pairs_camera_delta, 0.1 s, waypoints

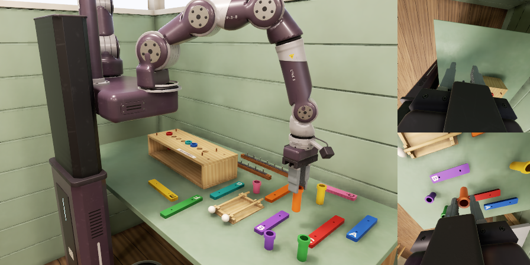R 284 153 860, 2 96 29, 81 -19 56, 29. L -463 -155 1447, 0 95 30, 80 -17 57, 37. Base. Camera 1298, 0 -95 -30

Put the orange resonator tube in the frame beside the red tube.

R: position x=-25 y=-41 z=+23 rotation rx=+0.2 ry=-0.1 rz=+0.3 grip=-29 | L: position x=-1 y=+0 z=+0 rotation rx=-0.1 ry=+0.1 rz=-0.1 | base forward=+0 left=+1 turn_left=+0.0
